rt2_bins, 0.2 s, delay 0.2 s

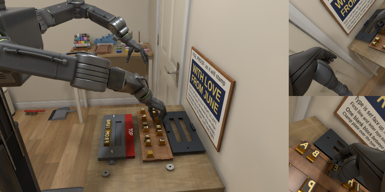R 597 -14 39, 0 0 -100, 100 -1 0, 15, tips 13 25 104, 20 52 105, 6 53 104, -8 34 52, -17 33 47. L 529 264 212, 0 0 -100, -97 26 0, 81, tips 13 10 103, 18 -89 104, 3 -90 105, -11 -90 102, -24 -88 86. Base. Camera 462 -766 555, 9 88 -47, 99 -11 0

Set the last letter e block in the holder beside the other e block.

0 107 130 134 128 128 128 254 128 128 128 128 128 128 128 128 128 128 128 127 128 128 127 128 128 128 128 128 128 0 128 128 128 128 128 128 128 128 128 128 128 128 128 128 128 128 128 128
